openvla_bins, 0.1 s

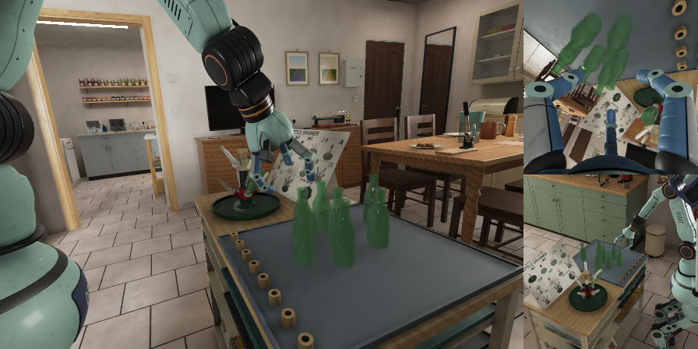R 58 -1 539, 41 73 55, -77 -5 64, 84, tips 0 -51 147, 43 25 147, -43 25 147. Base. Camera 344, -6 -97 -23

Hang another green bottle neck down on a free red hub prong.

135 133 122 138 130 137 153 128 128 128 128 128 128 128 128 128 128 128 128
